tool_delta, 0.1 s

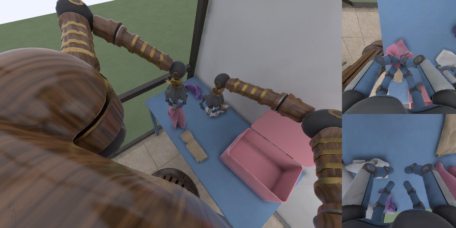R 279 756 504, 0 100 0, -94 0 35, 47, tips 0 -34 179, 34 0 179, 0 33 179, -34 0 179. L 30 660 476, 0 100 0, 18 0 98, 13, tips 0 16 179, 16 0 178, 0 -17 177, -16 -1 178. Base. Head 35 58. Camera 1685, 0 85 53, 100 0 0

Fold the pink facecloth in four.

R500500500500500500501t500499500i500500500m500500500r500500500 L512512508500500500487t500493496i489500494m500509496r510501494 B500500500 E499500
